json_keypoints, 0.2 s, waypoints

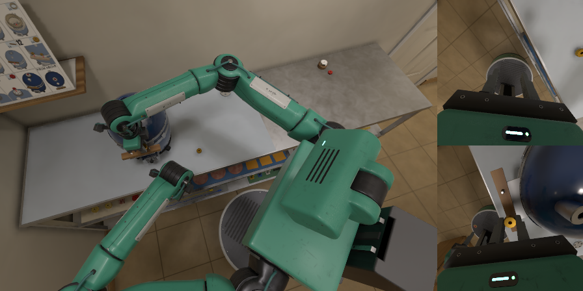R 623 75 243, 0 0 -100, 67 -74 0, 23. L 427 111 119, 0 1 -100, 10 -99 -1, 46. Base. Camera 209 183 940, 23 -34 -91, -84 -54 -1
{"right": {"points": [622.2, 74.9, 363.1, 608.1, 90.7, 243.1, 637.2, 58.7, 243.2]}, "left": {"points": [425.9, 110.2, 239.4, 429.8, 78.0, 119.3, 423.2, 143.8, 119.6]}, "base": [0.0, 0.0, 0.000]}

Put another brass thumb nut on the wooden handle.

{"right": {"points": [621.7, 73.5, 363.6, 615.7, 81.0, 243.6, 629.1, 66.2, 243.6]}, "left": {"points": [425.5, 109.5, 239.7, 429.5, 77.4, 119.5, 422.8, 143.2, 119.9]}}
